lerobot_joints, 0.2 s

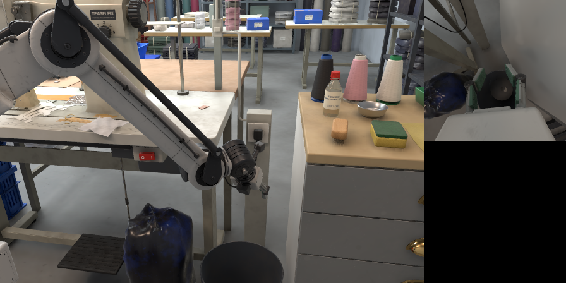R joints 54 64 141 27 61 134, 630 -655 571, 61 -16 -78, -26 -97 0, 48. Torso joints 113. Base. Camera -325 -711 1173, 90 18 -41, 19 -98 -2
{"j1.pos": 53.9, "j2.pos": 63.7, "j3.pos": 141.1, "j4.pos": 26.9, "j5.pos": 60.6, "j6.pos": 133.9, "grip.pos": 38, "t1.pos": 112.5, "forward.pos": 0.0, "left.pos": 0.0, "turn_left.pos": 0.0}

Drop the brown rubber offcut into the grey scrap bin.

{"j1.pos": 51.8, "j2.pos": 59.2, "j3.pos": 134.5, "j4.pos": 26.0, "j5.pos": 58.9, "j6.pos": 136.4, "grip.pos": 38, "t1.pos": 112.5, "forward.pos": 0.0, "left.pos": 0.0, "turn_left.pos": 0.0}
